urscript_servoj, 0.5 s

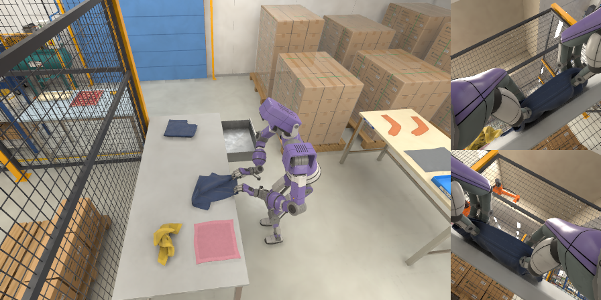R joints 40 36 -88 97 -86 -68 121, 412 -38 828, 83 23 -51, 49 14 86, 0, tips 17 47 121, 25 58 125, 4 55 124, -13 52 122. L joints 18 36 -59 99 -103 -51 126, 409 74 829, 84 -22 -51, -49 13 -86, 0, tips 15 -46 121, 17 -60 126, 4 -56 125, -13 -51 122. Torso joints 473. Base. Camera 592 1176 2262, -7 -73 -68, -100 8 1
servoj([0.6912, 0.6218, -1.5290, 1.6987, -1.5088, -1.1948, 2.1110]) # right
rq_move(255) # right
set_thumb([0.017, 0.047, 0.121]) # right
set_index([0.025, 0.058, 0.125]) # right
set_middle([0.004, 0.055, 0.124]) # right
set_ring([-0.013, 0.052, 0.122]) # right
servoj([0.3208, 0.6236, -1.0234, 1.7298, -1.7955, -0.8890, 2.1999]) # left
rq_move(255) # left
set_thumb([0.015, -0.046, 0.121]) # left
set_index([0.017, -0.060, 0.126]) # left
set_middle([0.004, -0.056, 0.125]) # left
set_ring([-0.013, -0.051, 0.122]) # left
set_torso([0.473])
set_base([0.000, 0.000, 0.0000])

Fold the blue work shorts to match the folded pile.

servoj([0.6718, 0.5826, -1.5485, 1.5990, -1.6233, -1.2716, 2.2084]) # right
set_thumb([0.019, 0.068, 0.110]) # right
set_index([0.020, 0.039, 0.117]) # right
set_middle([0.005, 0.047, 0.120]) # right
servoj([0.3332, 0.5989, -1.0694, 1.6285, -1.9269, -1.0022, 2.3272]) # left
set_thumb([0.020, -0.069, 0.109]) # left
set_index([0.019, -0.038, 0.117]) # left
set_middle([0.004, -0.048, 0.121]) # left
